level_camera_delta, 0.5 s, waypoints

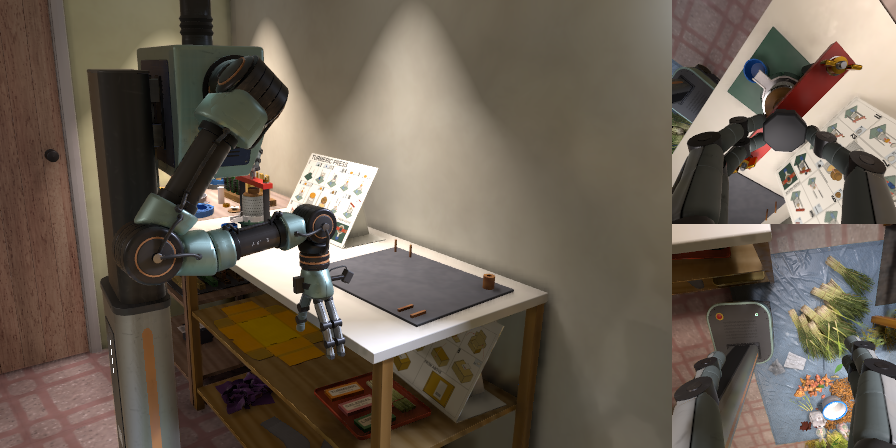R -34 528 1054, 3 100 -5, 51 -6 -86, 126, tips 0 -75 146, 12 74 147, -12 74 147. L -286 342 1979, 0 100 0, 30 0 95, 40, tips 0 31 145, 12 -27 146, -12 -26 147. Base. Camera 1426, 0 27 96, 100 -1 0

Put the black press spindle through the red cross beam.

R500500500500500500500t500500500i500500500m500500500 L498500502500522501486t500498500i500501500m500501500 B500500500
